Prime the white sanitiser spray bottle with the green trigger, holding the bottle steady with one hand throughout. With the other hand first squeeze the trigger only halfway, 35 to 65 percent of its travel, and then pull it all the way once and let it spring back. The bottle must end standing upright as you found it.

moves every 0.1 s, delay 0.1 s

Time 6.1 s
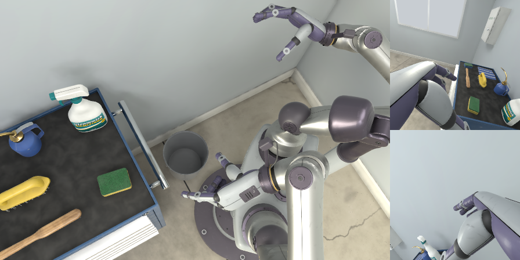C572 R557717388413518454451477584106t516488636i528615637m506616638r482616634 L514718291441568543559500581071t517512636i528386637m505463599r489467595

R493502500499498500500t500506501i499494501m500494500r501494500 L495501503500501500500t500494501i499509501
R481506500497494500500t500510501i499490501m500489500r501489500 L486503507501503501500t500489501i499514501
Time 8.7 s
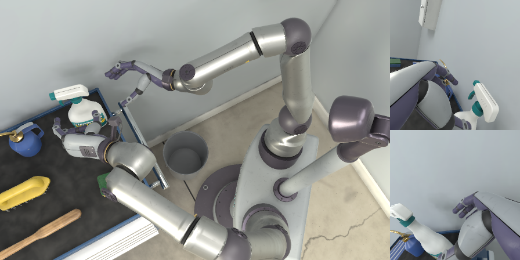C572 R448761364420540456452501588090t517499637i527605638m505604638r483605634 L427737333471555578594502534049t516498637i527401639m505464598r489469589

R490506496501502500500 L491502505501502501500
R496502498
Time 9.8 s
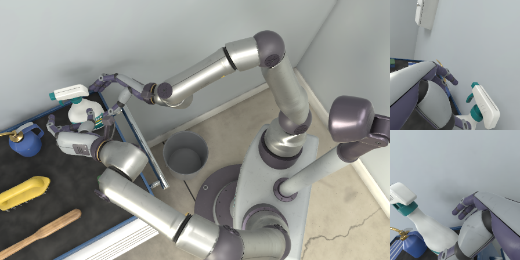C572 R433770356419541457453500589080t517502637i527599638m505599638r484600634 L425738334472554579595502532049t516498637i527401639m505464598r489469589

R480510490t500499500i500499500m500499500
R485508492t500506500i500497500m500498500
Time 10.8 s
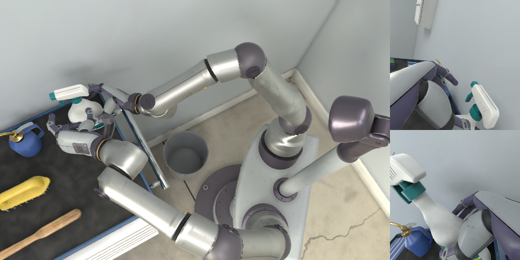C572 R425774352419541458454500589070t517509637i527596638m506594638r484595634 L424739336472554579595502532044t516494637i527403638m506464598r489469589

Rt500504500i500497500m500495500r500495500 L499507514
Rt500504500i500496500m500495500r500495500 L498509515
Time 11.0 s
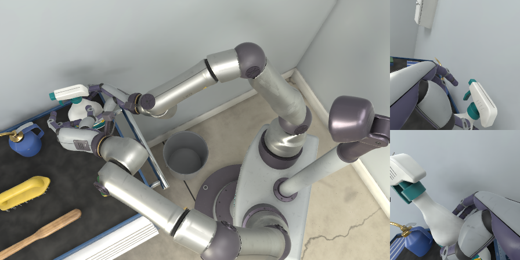C572 R425774352419541458454500589065t517511637i526594638m506591638r485592634 L424741340471554579594502533044t516494637i527404638m506464598r489469589

Rt499504500m500495500r500495500 L496510514
Rt499499500i500496500m500495500r500495500 L496509513
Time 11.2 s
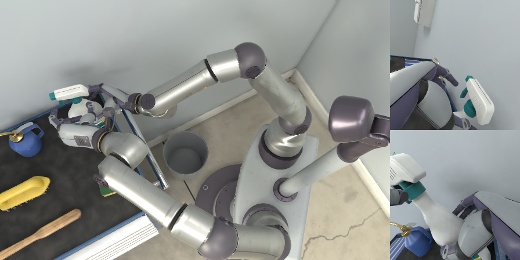C572 R425773352419541458454500589062t517512637i526592638m505588638r485589634 L423743343471554579594502533044t516494637i527404638m506464598r489469589

Ri500496500m500495500r500495500 L497508512
R500500500i500496500m500495500r500495500 L497507510
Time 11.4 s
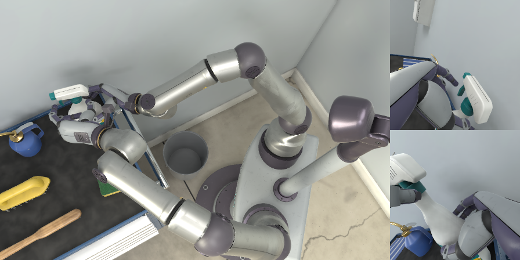C572 R425773352419541458454500589060t516511637i526590638m505585638r485586634 L422745345471554579594502533044t516494637i527404638m506464598r489469589

Ri500495500m500495500r500495500 L496506509
Ri500495500m500495500r500495500 L497505508
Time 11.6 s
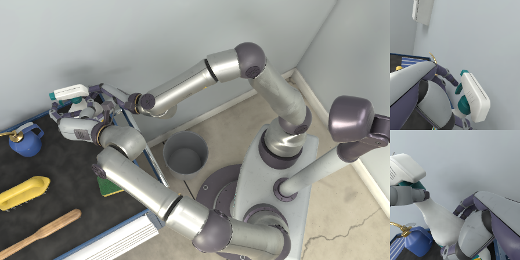C572 R425773352419541458454500589058t516511637i526587638m506582638r485583634 L421746347471554579594502533044t516494637i527404638m506464598r489469589

Ri499494500m500499500r500495500 L498506508
R500500500500499500500i499494500r500495500 L498504506
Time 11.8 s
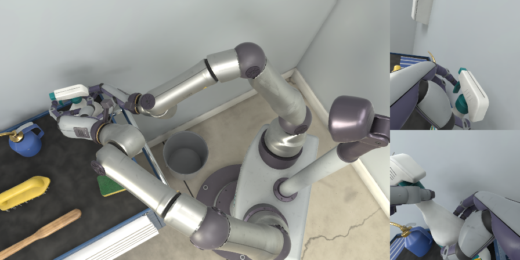C572 R425773352419541458454500589056t516510637i525584638m506581638r486580634 L421747349471554579594502533044t516494637i527404638m505464598r489469589

Ri499494500r500495500 L498503505
Rt500502500i500498500m500499500r500499500 L499502503
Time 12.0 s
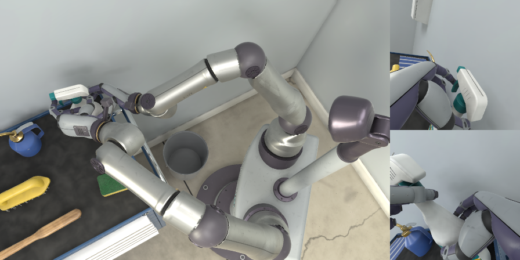C572 R425773352419541457453500588055t516510637i525581639m506582638r486578634 L420748350471554579594502533044t516494637i527404638m505464598r489469589

Rt501512500i500494499m500496499r500498499
Rt501523497i499489497m500493498r500497499
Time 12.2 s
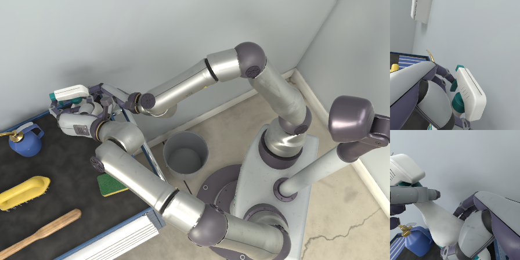C572 R425773352419541457453500588053t516511637i525580638m506581638r486578634 L420748350471554579594502533044t516494637i527404638m505464598r489469589

Rt502530495i499485496m500491497r500495499
Rt502528495 Lt500497500i500501500
R500500500t502529495i499483496m500490497 Lt500495500i500504500
Lt500495500
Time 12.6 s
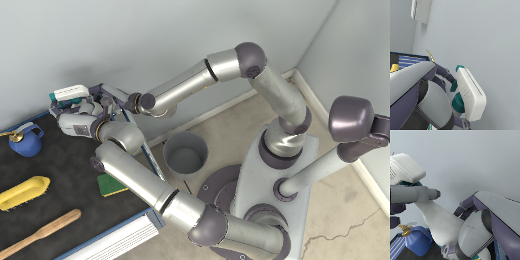C572 R425774352419541457453500588050t516513637i525580638m505580638r486578634 L420748350471554579594502533042t516493637i527405638m506464598r489469589

Lt500495500i500504500
Lt500496500i500504500
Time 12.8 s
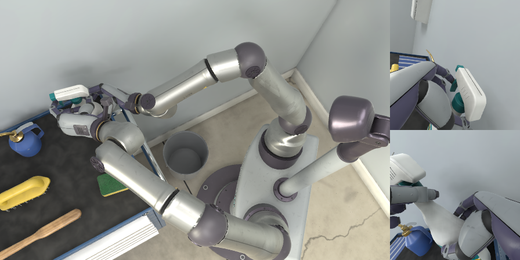C572 R425774352419541457453500588050t516513637i525579638m505579638r486578634 L420748350471554579594502533037t516490637i526408638m506464598r489469589

Lt500496500i500504500
Lt500496500i499504500
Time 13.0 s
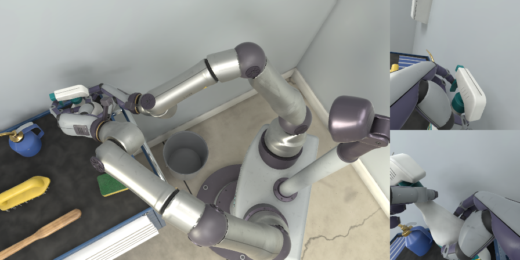C572 R425774352419541457453500588050t516513637i525579638m505579638r486578634 L420748350471554579594502533034t516487637i526410638m506464598r489469589

Li499505500
Lt500497500i499505500
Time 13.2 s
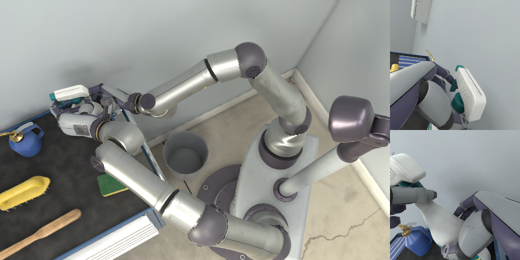C572 R425774352419541457453500588050t516513637i525579638m505579638r486578634 L420748350471554579594502533030t516485637i526413638m505464598r489469588

Lt500499500i500503499r500501499
Lt501495500i500506499m500501497r500501496
Lt501492499i500509498m500502495r500502495
Li499509499m500502495r500501495
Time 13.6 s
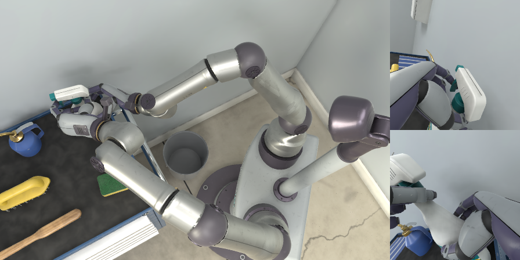C572 R425774352419541457453500588050t516513637i525579638m506579638r486578634 L420748350471554579594502533028t517484637i526414638m505465596r489470585

Lt500491499i499510499m500502495r500501495
Lm500502495r500501495
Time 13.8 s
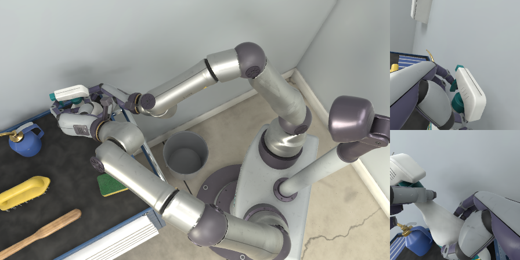C572 R425773352419541457453500588050t516513637i525579638m505579638r486578634 L420748350471554579594502533027t517484637i526414638m506466593r489471582

Lm500502495r500501495
Lm500502495r500501495
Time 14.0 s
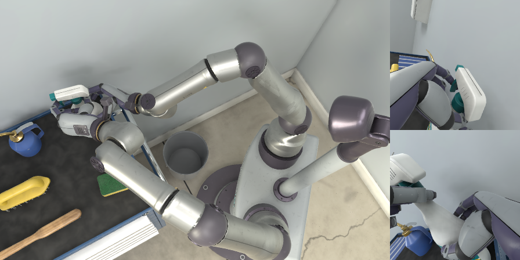C572 R425773352419541457453500588050t516513637i525579638m505579638r486578634 L420748350471554579594502533026t517484637i526415638m506468589r489471579

Lt500489499i499510499m500501495r500501495
Lt500487498i499512498m500501495r500501495
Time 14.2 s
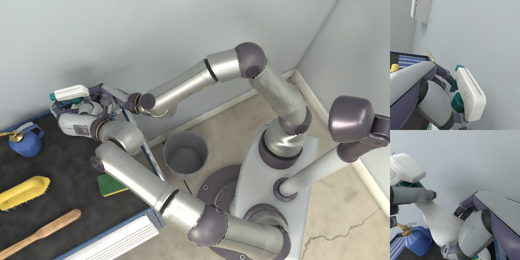C572 R425773352419541457453500588050t516513637i525579638m506579638r486578634 L420748350471554579594502533025t517483637i526415638m505469586r489472576

Lm500501495r500500495
Lt500486498i499514498m500500496r500500496
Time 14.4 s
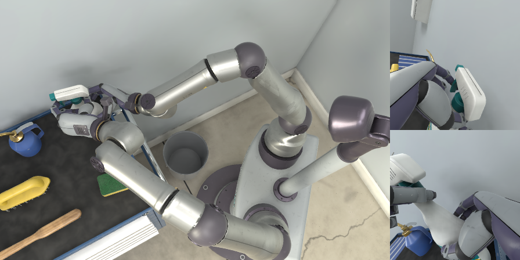C572 R425774352419541457453500588050t516513637i525579638m505579638r486578634 L420748351471554579594502533023t517482636i525416638m505469583r489472573

Li499513498m500500497
hold
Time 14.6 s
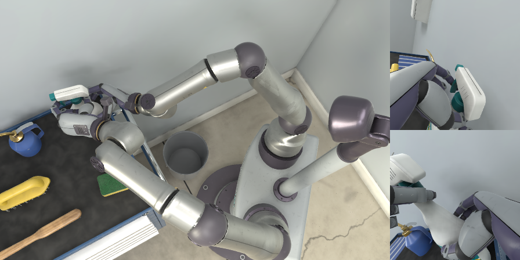C572 R425774352419541457453500588050t516513637i525579638m506579638r486578634 L420748351471554579594502533022t517482636i525418638m506469581r489472571

Lt500486498i499511498m500499497
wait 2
Lt500484498i499512498
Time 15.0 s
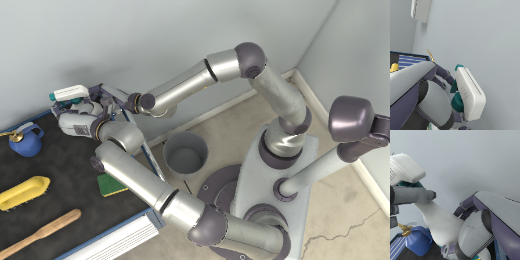C572 R425774352419541457453500588050t516513637i525579638m506579638r486578634 L420748351472554579594502533022t517482636i525418638m505468578r489472570

Li499513498
hold
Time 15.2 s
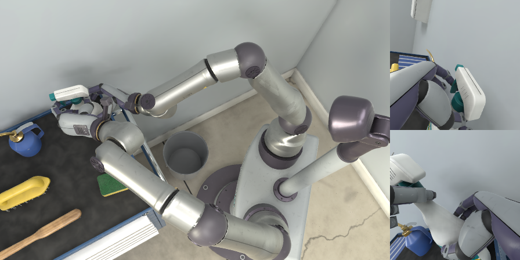C572 R425774352419541457453500588050t516513637i525579638m506579638r486578634 L420748351472554579594502533022t517482637i525418638m505468578r489472570

Rt501529495m500491498
hold
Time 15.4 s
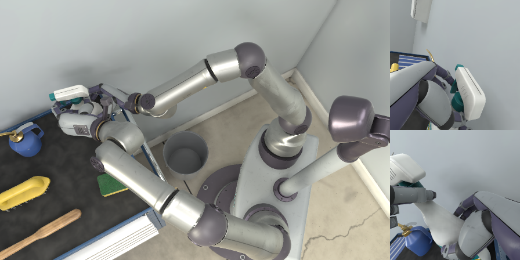C572 R425773352419541457453500588050t516513637i525579638m505579638r486578634 L420748351472554579594502533022t517482637i525419638m505468578r489472570

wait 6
Lt500491499i500507499
Lt500499500i500501500
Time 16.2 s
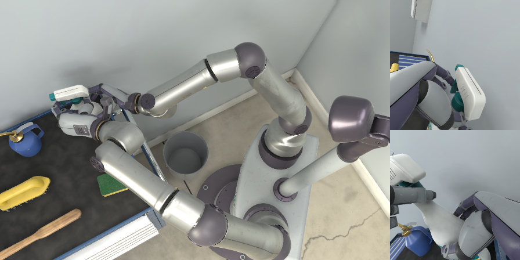C572 R425773352419541457453500588050t516513637i525579638m505579638r486578634 L420748351472554579594502533022t517482637i525419638m506468578r489472570

Lt500501500i500499500
Lt500501500i500501500
